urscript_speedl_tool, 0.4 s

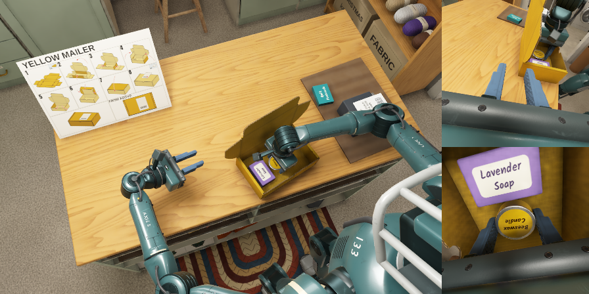R 193 1114 403, 1 100 0, -54 0 84, 56. L -75 977 366, 79 35 50, 54 -1 -84, 30. Base. Camera 1139, 0 92 38, 100 0 0

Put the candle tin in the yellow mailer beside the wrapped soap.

speedl(in_tool([0.001, 0.001, 0.001, 0.00, 0.00, 0.00]), a=5) # right
rq_move(148) # right
speedl(in_tool([0.000, 0.000, 0.000, 0.00, 0.00, 0.00]), a=5) # left
rq_move(185) # left
set_base([0.000, 0.000, 0.000])
